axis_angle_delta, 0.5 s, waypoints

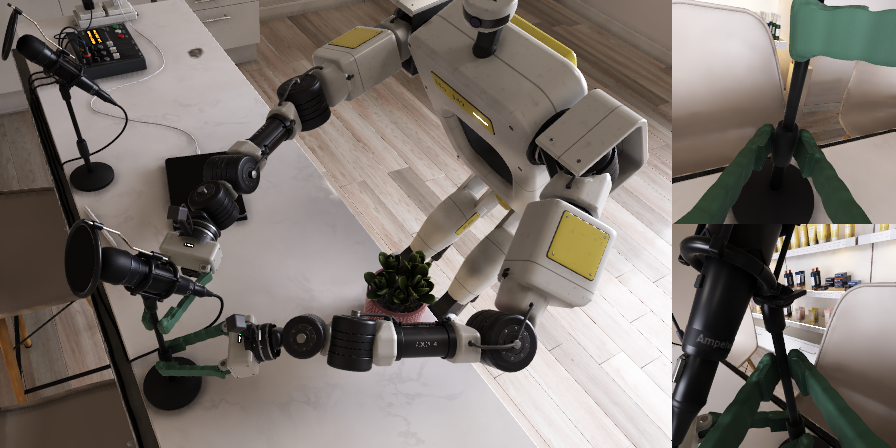R 914 192 202, 68 72 -14, 73 -68 0, 10. L 914 197 96, 87 -42 -26, -43 -90 -1, 21. Camera 960 751 979, -39 -58 -72, -87 49 7

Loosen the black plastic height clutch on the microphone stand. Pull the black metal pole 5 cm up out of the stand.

right position: -0.1 0.1 0.2; rotation: 0.71 -0.66 0.25 0.3; gripper: 0.1
left position: 0.1 0.0 -0.4; rotation: -0.02 0.02 -1.00 31.3; gripper: 0.0
